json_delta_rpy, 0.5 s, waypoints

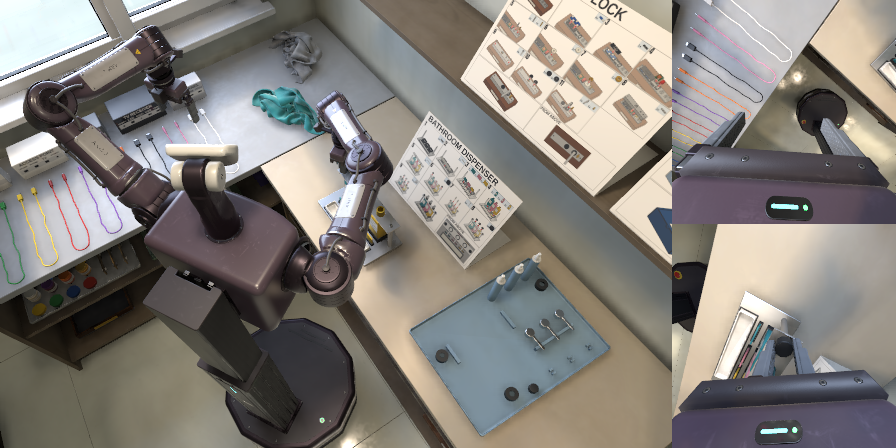R 585 4 932, 0 0 -100, 100 3 0, 25. L 399 444 1179, 0 0 -100, 0 -100 0, 110. Base. Camera -271 -475 2190, 44 28 -86, 44 -89 -6

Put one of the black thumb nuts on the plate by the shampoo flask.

{"right": {"position": {"x": -0.8, "y": 1.2, "z": -0.5}, "rotation": {"roll": -0.1, "pitch": -0.2, "yaw": -56.4}, "grip": 0.31}, "left": {"position": {"x": -0.5, "y": 0.2, "z": 0.1}}, "base": {"forward": -0.3, "left": -0.4, "turn_left": 0.0}}
